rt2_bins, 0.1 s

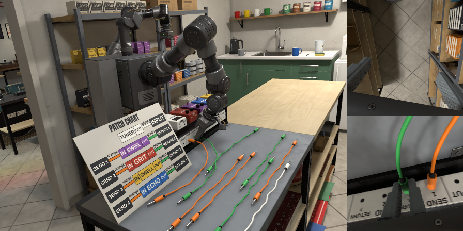R 115 -480 64, -15 50 -86, -96 -28 0, 13. L 528 282 405, 0 0 -100, 0 100 0, 110. Base. Camera -679 -1401 576, 55 77 -31, 79 -60 -9

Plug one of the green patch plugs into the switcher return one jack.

0 128 129 128 128 128 128 255 128 128 128 128 128 128 0 128 128 128
